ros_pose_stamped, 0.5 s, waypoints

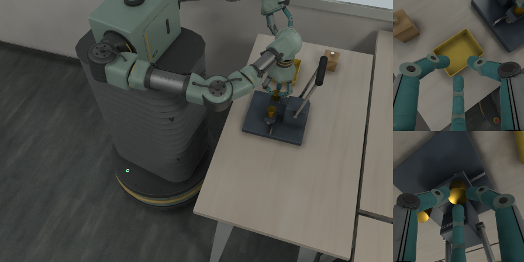R 515 114 108, -1 1 -100, 78 63 0, 23, tips 0 -22 147, 18 10 147, -14 7 142. L 428 341 166, 56 -28 -78, -1 -94 34, 30, tips 0 23 146, 20 -12 146, -20 -12 146. Base. Camera 747 -793 1163, -32 48 -82, 87 49 -5
right_pose: {position: {x: 0.5152, y: 0.1141, z: 0.1081}, orientation: {x: -0.433, y: -0.901, z: -0.001, w: 0.007}}
right_gripper: {position: 0.0228}
right_thumb: {thumb_x: 0.0000, thumb_y: -0.0224, thumb_z: 0.1467}
right_index: {index_x: 0.0178, index_y: 0.0100, index_z: 0.1467}
right_middle: {middle_x: -0.0136, middle_y: 0.0073, middle_z: 0.1425}
left_pose: {position: {x: 0.4280, y: 0.3415, z: 0.1664}, orientation: {x: 0.942, y: 0.047, z: 0.288, w: 0.164}}
left_gripper: {position: 0.0298}
left_thumb: {thumb_x: 0.0000, thumb_y: 0.0230, thumb_z: 0.1465}
left_index: {index_x: 0.0199, index_y: -0.0116, index_z: 0.1464}
left_middle: {middle_x: -0.0195, middle_y: -0.0116, middle_z: 0.1464}
base: {forward: 0.0000, left: 0.0000, turn_left: 0.000}

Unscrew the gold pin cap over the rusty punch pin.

right_pose: {position: {x: 0.5119, y: 0.1146, z: 0.0994}, orientation: {x: -0.427, y: -0.904, z: 0.003, w: 0.015}}
right_gripper: {position: 0.0000}
right_thumb: {thumb_x: 0.0000, thumb_y: -0.0123, thumb_z: 0.1430}
right_index: {index_x: 0.0053, index_y: 0.0035, index_z: 0.1408}
right_middle: {middle_x: -0.0082, middle_y: 0.0052, middle_z: 0.1417}
left_pose: {position: {x: 0.4283, y: 0.3417, z: 0.1662}, orientation: {x: 0.942, y: 0.047, z: 0.288, w: 0.164}}
left_gripper: {position: 0.0301}
left_thumb: {thumb_x: 0.0000, thumb_y: 0.0232, thumb_z: 0.1468}
left_index: {index_x: 0.0201, index_y: -0.0116, index_z: 0.1461}
left_middle: {middle_x: -0.0195, middle_y: -0.0118, middle_z: 0.1461}
